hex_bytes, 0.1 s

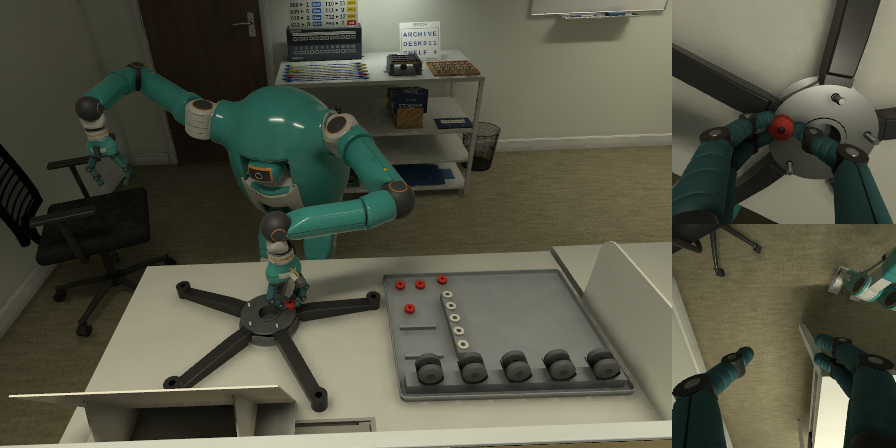R -728 680 1271, 0 100 -1, 100 0 4, 67, tips 0 -43 145, 12 41 147, -12 42 147. L -146 811 838, 3 100 1, -81 2 -59, 17, tips 0 16 145, 12 -18 146, -12 -17 146. Base. Camera 872, -2 56 83, 100 3 0

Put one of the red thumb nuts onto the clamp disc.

80080080080080080077B8008008008008008008008008007F07F97F6805818A91FB4800800800800800800800800800800800800
